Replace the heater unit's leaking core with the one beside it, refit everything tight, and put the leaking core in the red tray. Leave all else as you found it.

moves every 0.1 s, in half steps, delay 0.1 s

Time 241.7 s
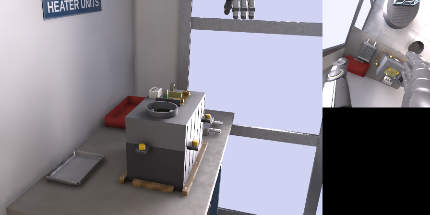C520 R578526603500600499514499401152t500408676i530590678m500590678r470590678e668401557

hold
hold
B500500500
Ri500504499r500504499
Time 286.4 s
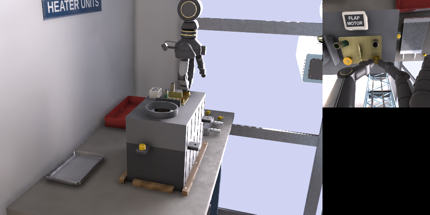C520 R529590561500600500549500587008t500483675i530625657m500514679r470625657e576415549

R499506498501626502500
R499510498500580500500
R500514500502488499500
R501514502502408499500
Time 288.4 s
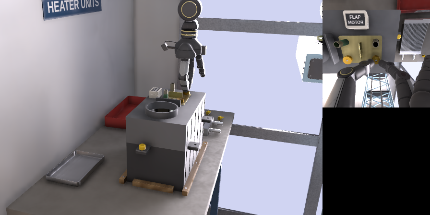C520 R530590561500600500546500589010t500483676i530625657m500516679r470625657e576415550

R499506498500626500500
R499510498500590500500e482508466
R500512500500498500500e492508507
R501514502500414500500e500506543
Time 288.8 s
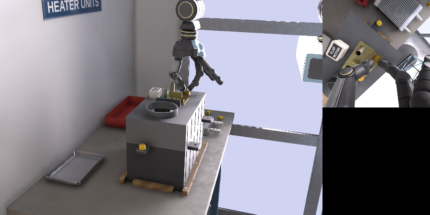C520 R529590561500600500596500526009t500483676i530625657m500515678r470625657e573416540

R499514503500374500500m500500501e506506558
R496512501500368500500e507506562
R497512499500368500500e507508562
R497512499500368500500t500501500m500502503e507510562
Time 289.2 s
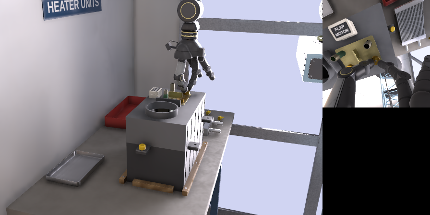C520 R530591561500600500557499582007t500483676i530625657m500514676r470625657e575416548

R497512499499368498500
R499510498497370499500
R499506498497372499500m500502503
R499502498497402499500m500502503
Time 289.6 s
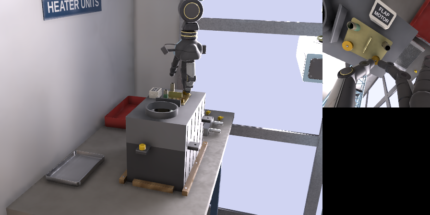C520 R529590562500600501472499596007t500484676i530625657m500514677r470625657e577416558

R499498498497490499500
R499496496498574501500m500502502e496494478
R501498497498618501500
R502498499501626502500
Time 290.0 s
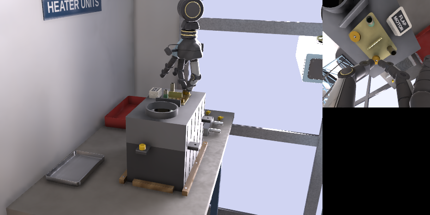C520 R529590561500600500458500591008t500484676i530625657m500515679r470625657e579416561

R500500500501628502500m500500499
R499498498501626502500m500499498
R499500498500626500500t500499500e488500453
R500500500500626500500
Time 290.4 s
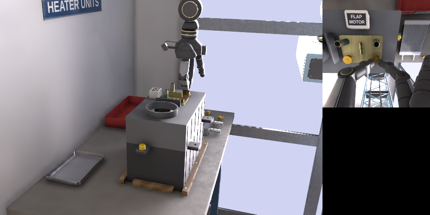C520 R530590561500600500545500590008t500484676i530625657m500515679r470625657e576415550

R499506498500626500500
R499508496501610502500
R499506498501566502500
R501502502500524500500
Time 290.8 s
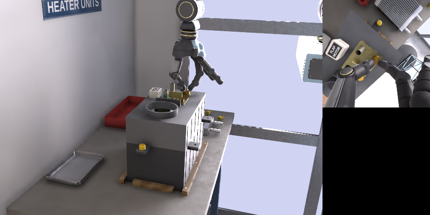C520 R529591561500600500597500524009t500483676i530625657m500515678r470625657e573416540

R501500502m500499500
hold
R499500498500496500500
R500504500500464500500
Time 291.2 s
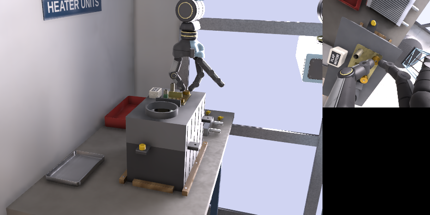C520 R529591561500600500599500514009t500483676i530625657m500515678r470625657e572416539

R501510502500416500500
R500510504500382500500
R498510505500372500500e509504561
R497510503500372500500t500501500e510506563
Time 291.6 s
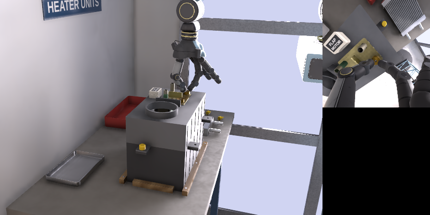C520 R530591561500600500582500558008t500483676i530625657m500514677r470625657e573416544

R497510503500372500500e510506563
R496510501500370500500e509508561
R496510501500370500500
R497506499497374499500
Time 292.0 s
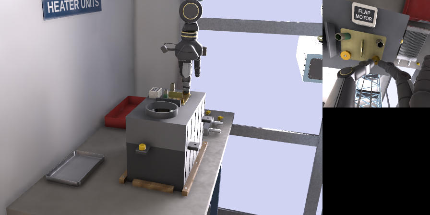C520 R530591561500600501506499600008t500483676i530625657m500514677r470625657e576416555

R497502499497378499500m500500502
R497498499498438501500
R499494498500530500500
R501494497500600500500
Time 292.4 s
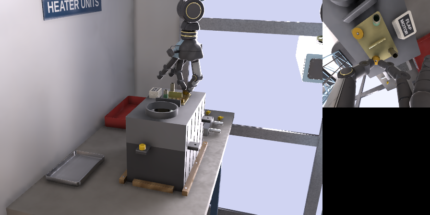C520 R529590562500600500437500578008t500483676i530625657m500514678r470625657e579417565

R499494498501624502500e492490452
R500496500499628503500m500499499
R500498500499628503500
R499500498500628500500m500500499
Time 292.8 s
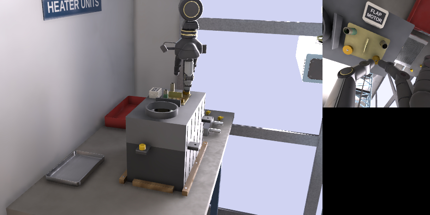C520 R529589561500600500510500600008t500484676i530625657m500515679r470625657e578415556

R501500497500626500500
R499502498500626500500
R500508500501624502500
R499512498500564500500
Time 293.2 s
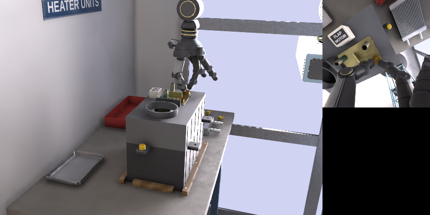C520 R530590561500600500584500554008t500484676i530625657m500515678r470625657e575415545

R500514500502468499500e494508517
R501514502502396499500e501506551
R499512503500372500500e506506560
R496512501499368498500e507506562
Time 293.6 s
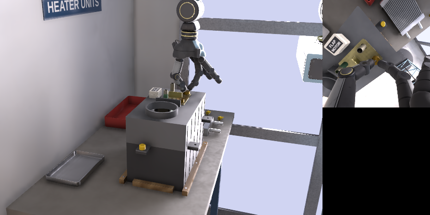C520 R530591561500600501584499555006t500483676i530625657m500513676r470625657e574416545

R498512501499368498500m500502503e509510561
R498512501498368501500m500503503e508510564
R497512499498368501500t500499500e508510564
R499510498497370499500e511512565
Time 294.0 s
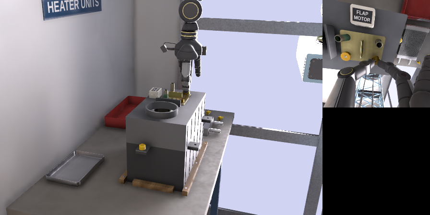C520 R530590562500600501510499600006t500484676i530625657m500513676r470625657e577416555

R499504498499372498500m500504504e515512565
R499500498497426499500
R499496498498520501500m500504504
R499496498498594501500
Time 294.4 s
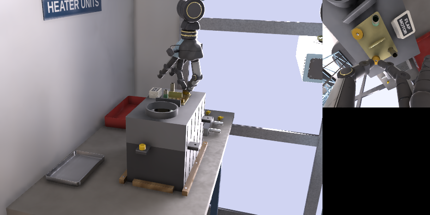C520 R529590561500600501438499578007t500483676i530625657m500514678r470625657e580417565

R499498498498622501500m500504502
R500500500500626500500
R501500502501628502500m500500499
R499498498501626502500m500498498e488496447
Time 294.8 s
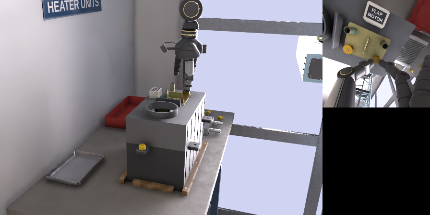C520 R530590561500600500508500600011t500483676i530625657m500517681r470625657e578416556

R501498497501626502500m500498498
R500502500500626500500
R499508498500626500500
R499510496500572500500
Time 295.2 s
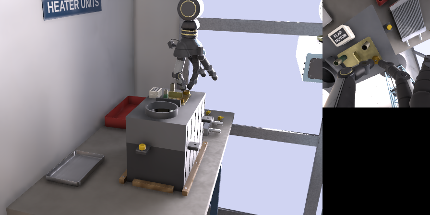C520 R530589561500600500583500556009t500483676i530625657m500515679r470625657e575415545

R500512500500478500500e495508515
R501514502500402500500e503508551
R499514503500372500500m500500501e507506562
R496512501500368500500e507506562
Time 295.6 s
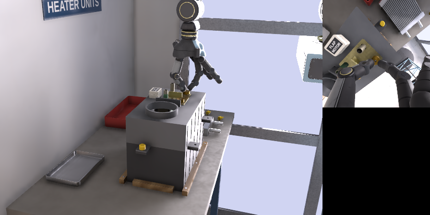C520 R530590561500600500585500553007t500483676i530625657m500513677r470625657e574416545

R498512501500368500500t500501500m500502502e507508562
R497512499499368498500e508510564
R497512499497368499500m500502503
R499510498497370499500m500502503
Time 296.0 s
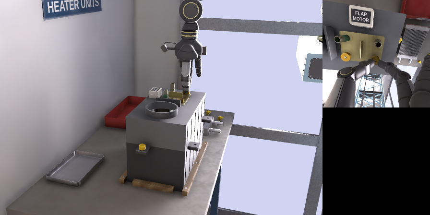C520 R530590562500600501512499599007t500483676i530625657m500514676r470625657e576416555

R499506498497372499500
R501502497497418499500m500503503
R499498498498510501500m500503503
R499496498498586501500
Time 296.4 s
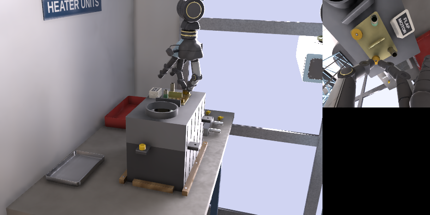C520 R529590562500600501438500579007t500484676i530625657m500514678r470625657e580417565

R501496497498620501500e490492452
R500498500500626500500m500501500
R500500500501628502500m500499498e486496449
R499500498501626502500m500498498
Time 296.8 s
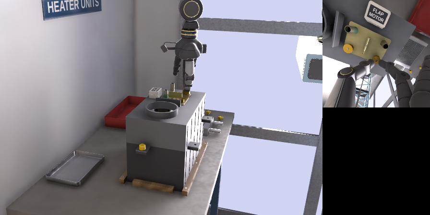C520 R530589561500600500505500600010t500484676i530625657m500516680r470625657e578416557

R499500498501626502500
R500500500500626500500
R499506498500626500500
R499510498500580500500
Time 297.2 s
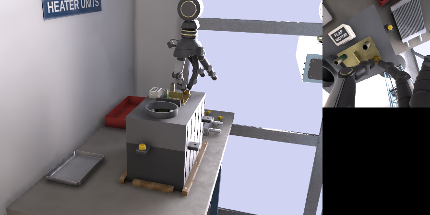C520 R529589561500600500582500558008t500484676i530625657m500515678r470625657e575415546

R500512500500488500500
R501510502502408499500e502504544
R499510503500374500500e506504560
R499510503500368500500e509506561
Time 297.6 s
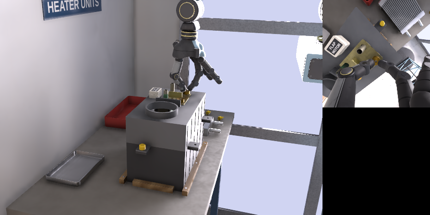C520 R530591561500600500586500551008t500483676i530625657m500514677r470625657e574416545

R499510503500368500500e510508558
R498510501500368500500t500499500m500500501e510510558
R498510501499370498500e509512561
R500508500499372498500m500500502e510512563
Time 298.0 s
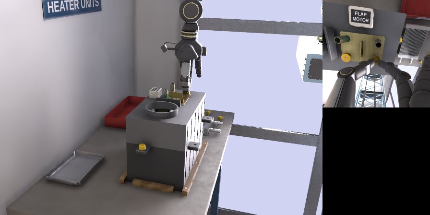C520 R530591561500600500513500599008t500484675i530625657m500514677r470625657e577416556

R500504500499372498500t500500501e514510563
R500500500500392500500
R500502500500436500500t500500501m500501501
R499502498
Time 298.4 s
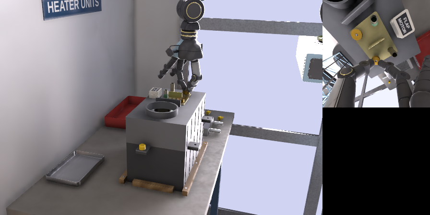C520 R529590562500600501436499576008t500483676i530625657m500514678r470625657e580417566

hold
hold
R499498498498546501500
R499494498498596501500
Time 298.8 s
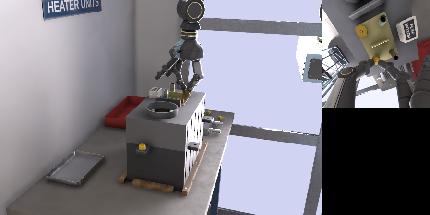C520 R529590562500600501429499570008t500484676i530625657m500515679r470625657e580418568

R499494498498624501500e491488450
R499496498500626500500
R500498500501626502500m500499499e488494447
R499498498501626502500
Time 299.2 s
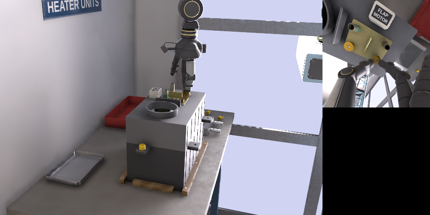C520 R530589561500600500497500600009t500483676i530625657m500516679r470625657e578416559

R502498499501626502500
R500500500500626500500
R499504498500626500500
R499510498500610500500e480508456
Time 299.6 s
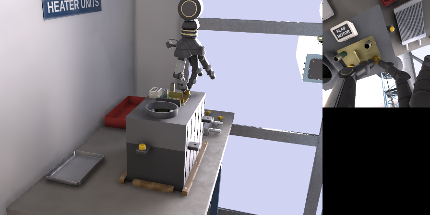C520 R530589561500600500576500565008t500483676i530625657m500515678r470625657e576415548

R500512500500526500500e487508494
R501514502502436499500e495506532
R499512503502382499500
R499512503500370500500t500500499m500502502
